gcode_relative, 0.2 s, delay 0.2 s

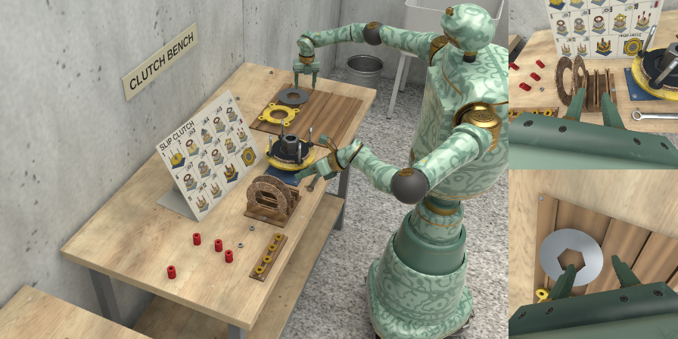R 523 -559 63, 0 0 -100, -99 -17 0, 66. L 540 167 147, 78 -18 -60, -44 -84 -32, 30. Base. Camera 592 1529 1273, 6 -77 -63, -100 -7 -1

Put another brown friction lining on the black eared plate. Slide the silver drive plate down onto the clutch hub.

T2 G91 G1 X6.5 Y15.4 Z3.1 A-4.7 B4.8 C2.7 S30.4
